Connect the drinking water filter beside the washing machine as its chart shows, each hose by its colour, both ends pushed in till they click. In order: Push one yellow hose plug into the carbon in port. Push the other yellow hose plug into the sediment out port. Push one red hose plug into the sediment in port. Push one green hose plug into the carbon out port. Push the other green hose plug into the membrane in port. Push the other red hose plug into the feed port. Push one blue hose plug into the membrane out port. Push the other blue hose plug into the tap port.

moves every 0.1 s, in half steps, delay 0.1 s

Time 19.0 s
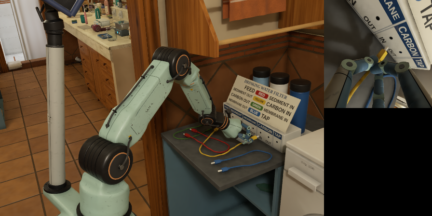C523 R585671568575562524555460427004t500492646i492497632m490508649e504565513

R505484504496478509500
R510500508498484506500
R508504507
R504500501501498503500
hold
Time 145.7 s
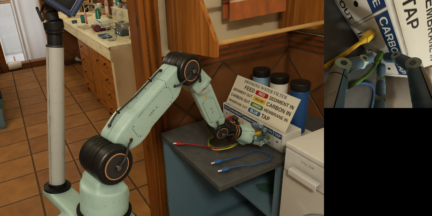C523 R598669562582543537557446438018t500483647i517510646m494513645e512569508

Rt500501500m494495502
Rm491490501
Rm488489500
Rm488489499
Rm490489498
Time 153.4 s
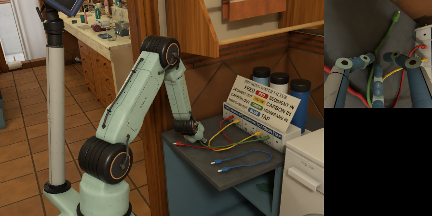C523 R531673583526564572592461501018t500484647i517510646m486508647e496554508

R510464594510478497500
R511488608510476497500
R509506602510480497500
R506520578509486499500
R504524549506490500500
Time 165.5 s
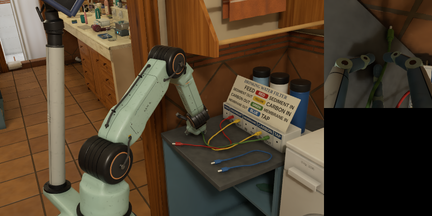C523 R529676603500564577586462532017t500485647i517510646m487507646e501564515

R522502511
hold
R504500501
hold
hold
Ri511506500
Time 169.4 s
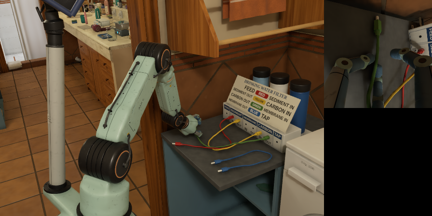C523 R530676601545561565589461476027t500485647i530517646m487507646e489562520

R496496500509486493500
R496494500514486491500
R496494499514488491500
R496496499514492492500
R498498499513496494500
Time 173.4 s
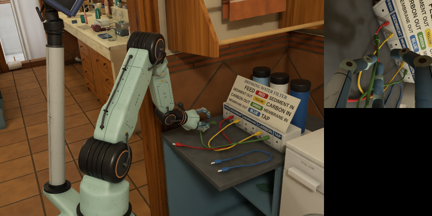C523 R540659582571548552571457444021t500489648i530517646m492507647e485551513

R534506468499528502500
R534508473499526502500
R533510476497522501500
R531510482500518500500
R525510486500516500500
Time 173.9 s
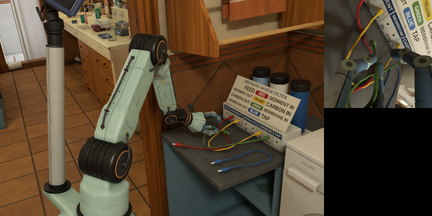C523 R550661574580550533556457430021t500489648i530517646m492507647e486553514

R514506492
hold
Rt500503499
R500500500
hold
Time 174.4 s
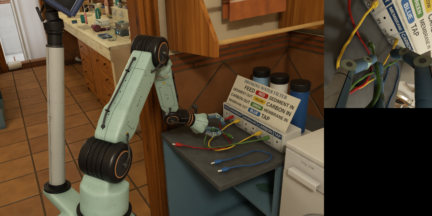C523 R552662572582550529553457427021t500489648i530517646m492507647e488555515

hold
hold
hold
hold
R506496507
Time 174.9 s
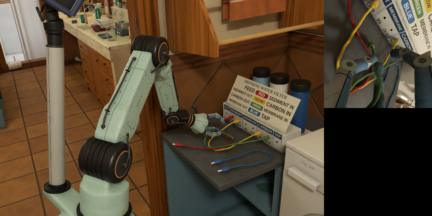C523 R552662572582550529553457427021t500489648i530517646m492507647e488555515

R515490512
R522492515500498500500
R524496516500496500500
R527502519
R531510521499496502500
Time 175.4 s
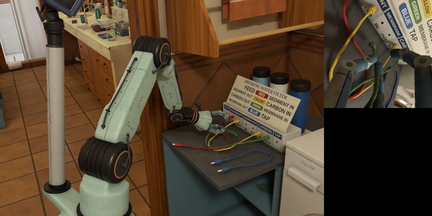C523 R557661576581550530554457428021t500489648i530517646m492507647e489556515

R521520512499496504500
R507524503499498504500
R498530495498500506500
R493534491500500506500
R494532489500500506500
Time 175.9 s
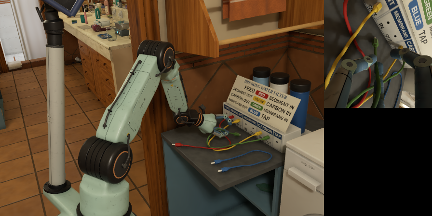C523 R560667577579554531556458429021t500489648i530517646m492507647e492560517

R494528487498500506500
R495524490497500507500
R495520491497500507500
R498512495
R499504497
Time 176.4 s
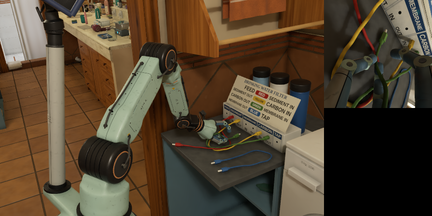C523 R559674575575559530559460430021t500489648i530517646m492507647e494562518

hold
hold
R505500504499498502500
R512500507499496504500
R516498508499496504500
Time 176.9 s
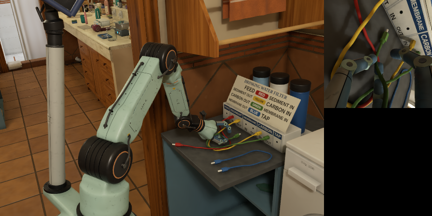C523 R560674575574560530560460431021t500489648i530517646m492507647e494562518

R514498508499496504500
hold
R502500501
hold
hold
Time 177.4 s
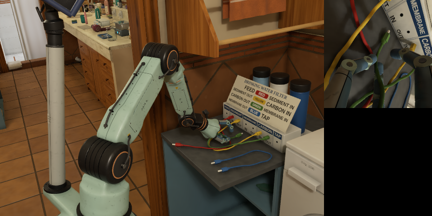C523 R562674576573561531562461432021t500489648i530517646m492507647e495562517

Rt500496499i490494501m495501500
hold
Ri489494500m496501499
Ri493496499
hold
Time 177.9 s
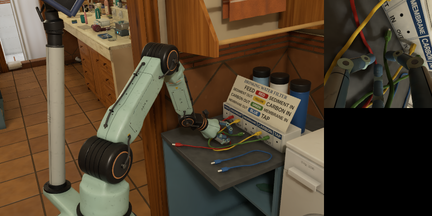C523 R562674576573561531562461432019t500485647i520511648m488508647e495562517

Rm499500500
hold
hold
hold
R509492506499494502500
R518484509499490504500
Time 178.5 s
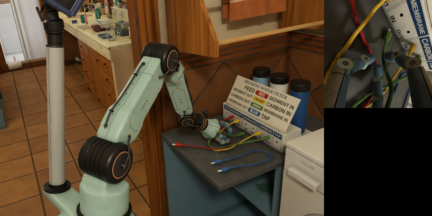C523 R562674577572561532563461433018t500485647i518510647m487508646e495562517

R525480512499486504500
R529482514498484506500
R530484516498482506500
R531488519499482504500
R529492520499484504500
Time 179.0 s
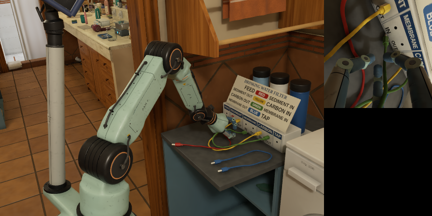C523 R569669581565565540573462443017t500485647i517510647m487508646e499560513

R524496516499486504500
R512498509
hold
hold
R505508493
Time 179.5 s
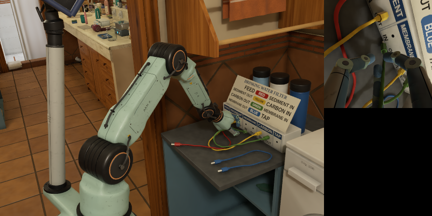C523 R573669584560567544578463450017t500485647i517510647m487508646e501561511

R511514487
R514512486
R514508486
R510504491
hold
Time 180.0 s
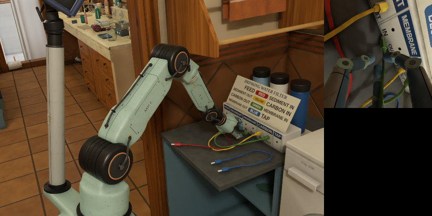C523 R576671580560567544578463450017t500485647i517510647m487507646e503562511

R500500500
hold
Rt500496500m490506500
Rm491506500
Rm490506500
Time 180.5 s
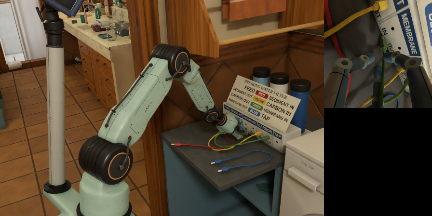C523 R576671580560567544578463450022t500483647i517510647m482510646e504563511

Rm490506500
hold
hold
hold
hold
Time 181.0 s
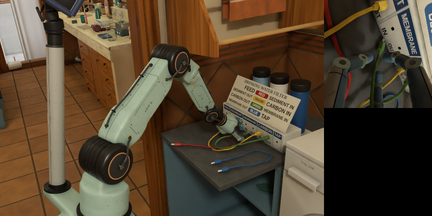C523 R576671580560566544578463450032t500481647i517510647m471517646e504563511

hold
hold
R510508506
R521514512
R524516516
R522514515
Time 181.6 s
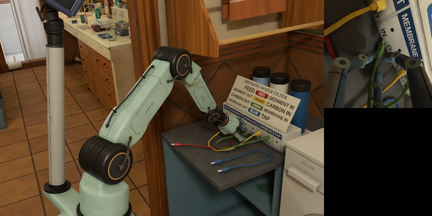C523 R579673582560567544578463449032t500481647i517510647m471517646e505565512

R519510512
R514506508
hold
R502502501
hold
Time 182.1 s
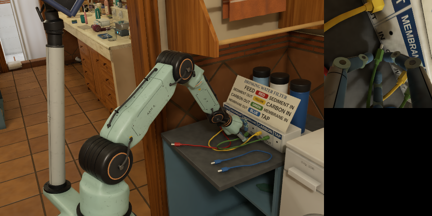C523 R583675584560567544578463449032t500481647i517510647m470517646e507569513

hold
Rm500500501
hold
hold
hold
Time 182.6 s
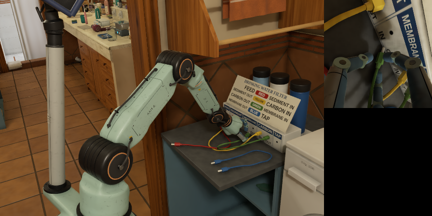C523 R583675584560567544578463449032t500481647i517510647m471517647e507569513

R502504501m498501501
R502506501m498501500
R502506501m497501500
Rm495501500
R502504501m492500500
Rm491500501
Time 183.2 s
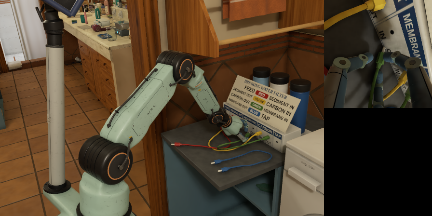C523 R583676584560566544578463449031t500481647i517510647m473517646e507569513

Rm503494502
Rm507492503
Rm506493502
hold
Rm502496501
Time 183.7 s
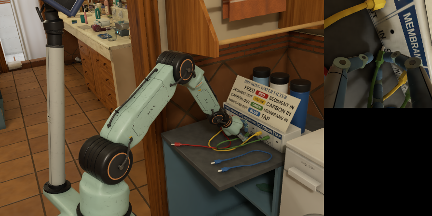C523 R583676584560567544578463449026t500481647i517510647m479512648e507570513

Rm502495501
Rm503495501
Rm503495500
Rm503496500
Rm503496500
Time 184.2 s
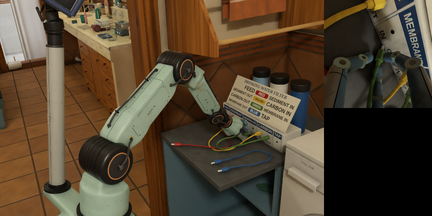C523 R583676584560567544578463450021t500481647i517510647m484507649e508570513

Rm503496500
Rm503496500
Rm503496500
hold
R500504500
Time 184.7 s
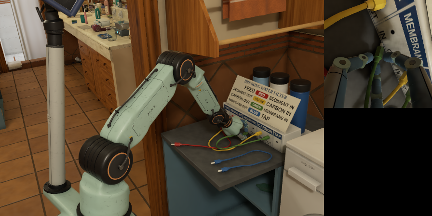C523 R583676584560567544578463450018t500481647i517510647m488502649e508570513

R500510500
R500510500
hold
Rt500497500
Rt500496501
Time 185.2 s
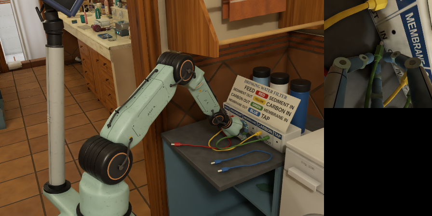C523 R583677584560566545578463449015t500482646i517510647m491502648e508570514

Rt500494501
R498502499t500494502
R498498499
Rt500500501
Rt500502501
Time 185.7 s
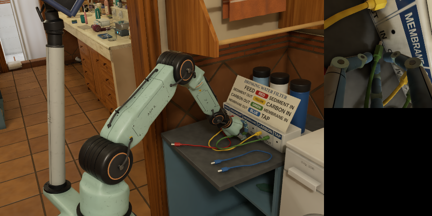C523 R583676584560566544578463449018t500479647i517510647m490501649e508570513

Rt500504500
Rt500504500
Rm494503501
Rt500500499m491505500
Rt500499500
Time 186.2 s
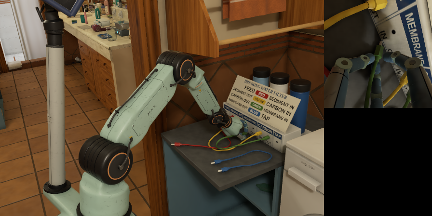C523 R583676584560566544578463450015t500484647i517510647m489502648e508570513

Rm490504500
Rm489504502
Rm490503504
Rm495499504
Rm500495502
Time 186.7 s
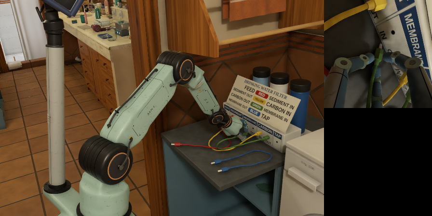C523 R583676584560566544578463449020t500483647i517510647m483506648e507570513

Rm503492501
R501504503m503492501
Rm500493501
Rm496497501
Rm491501500
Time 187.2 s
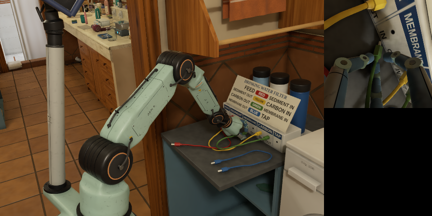C523 R583676584560566544578463449015t500483647i517510647m489500649e507570513

Rm490503500
R500500500m491504500
R500496500m491505500
R500496500m490507501
Rm493506502
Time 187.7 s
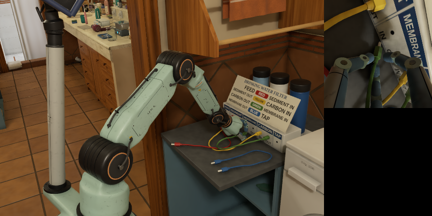C523 R583676584560566544578463449021t500483647i517510647m482504648e507570513

Rm498504504
Rm508497501
Rm508495501
Rm508492499
Rm503496499
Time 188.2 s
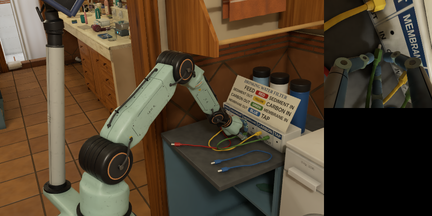C523 R583676584560567544578463450019t500483647i517510647m486505650e507569513

Rm499499499
Rm498502499
Rm498502500
Rm498502500
Rm499502499
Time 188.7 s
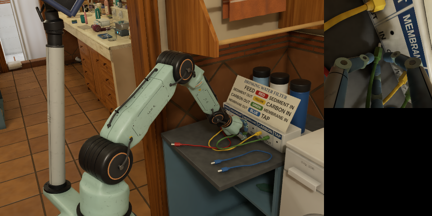C523 R583676584560567544578463450018t500483647i517510647m486504649e507569513

Rm499503499
Rm500503499
Rm500503499
hold
hold
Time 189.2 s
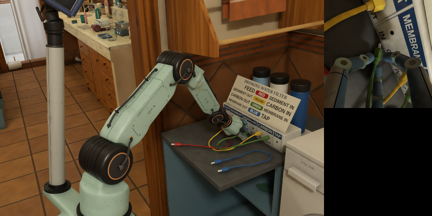C523 R583676584560566544578463450019t500483647i517510647m485507647e507569513

hold
hold
hold
R498498499
R497498497
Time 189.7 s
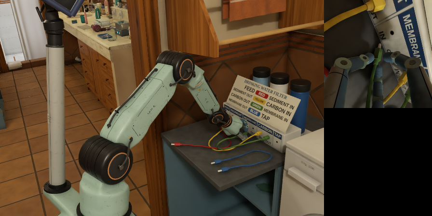C523 R583676584560567544578463450020t500483647i517510647m485508647e507569513

hold
R500498500
hold
hold
Rt500505500m505498500
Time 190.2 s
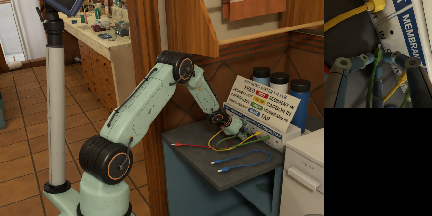C523 R582675584560567544578463450020t500483647i517510647m485508647e507569513

Rt500509500m508496500
hold
Rt500506499m505496499
Rt500508498m508494497
Rt500510496m510491494
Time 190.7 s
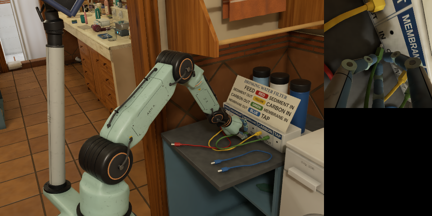C523 R582675584560566544578463450012t500489648i517510647m490507649e507569513

Rt500511495m512489492
Rt500512493m513486490
Rt500512492m513484490
Rt500512491m513483489
hold
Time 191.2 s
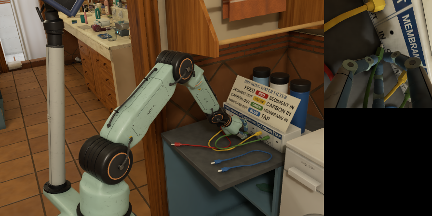C523 R582675584560566544578463450010t500491647i517510647m492506648e507569513

hold
hold
hold
hold
hold
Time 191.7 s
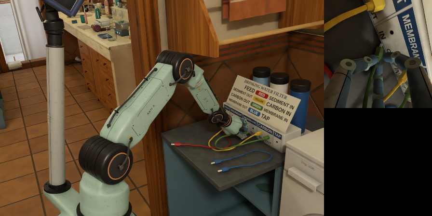C523 R582675584560567544578463450010t500490646i517510647m492505647e507569513

hold
hold
hold
hold
hold
hold
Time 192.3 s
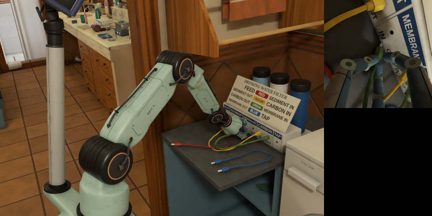C523 R582675584560567544578463450010t500491646i517510647m492505647e507569513

hold
hold
hold
Rt500502501m502498499
Rt500503502m503497498
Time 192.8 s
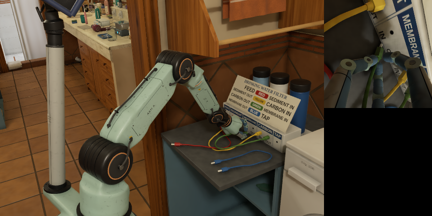C523 R582675584560567544578463450010t500491646i517510647m492505647e507569513

R494494498t500505502m505495497
R487486495t500506500m508492495
R480476496501504496500t500506498m510488493
R473470498506512491500t500505495m511485491
R470476505510522485500
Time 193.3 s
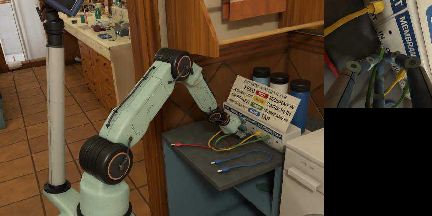C523 R580672583561565544577463448010t500493649i517510647m491508649e505566512

R473484515513530477500
R475498525512534475500t500503497m504496497
R479510531510536474500t500505496m506495496
R489514528507530477500t500507495m508493495
R500514522505520483500t500510495m510491494
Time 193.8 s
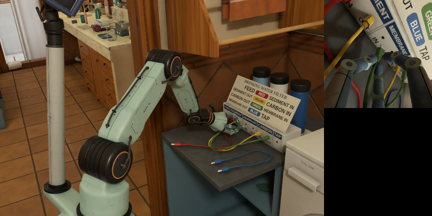C523 R574668588582547531552457426011t500489647i517510647m491506648e497570522

R504508512504510491500t500512495m511489493
Rt500514495m513488492
hold
hold
hold
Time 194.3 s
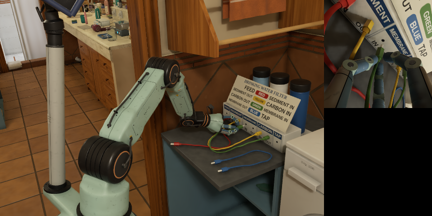C523 R574670590589540524542455421010t500491647i517510647m492507648e496577527

hold
hold
hold
R501498503
R504496506
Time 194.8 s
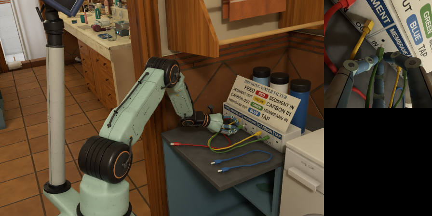C523 R574670590589540524542455421010t500492648i517510647m492507648e496577527

R505498509
R505498509
R508498507
R509498506
R509500504501500498500
